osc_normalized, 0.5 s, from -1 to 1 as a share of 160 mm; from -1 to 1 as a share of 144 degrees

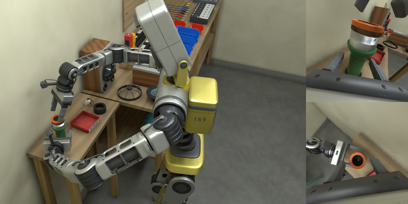R 544 18 1049, 28 27 -92, 68 -73 -1, 72. L 544 18 928, 23 -94 -24, -97 -24 0, 76. Base. Camera 34 1005 1960, 7 -78 -62, -99 -13 4

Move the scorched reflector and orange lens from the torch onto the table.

[0.002, 0.000, -0.151, 0.000, 0.000, 0.000, -0.31, 0.000, 0.000, 0.000, 0.000, 0.000, 0.000, -0.38, 0.000, 0.000, 0.000]
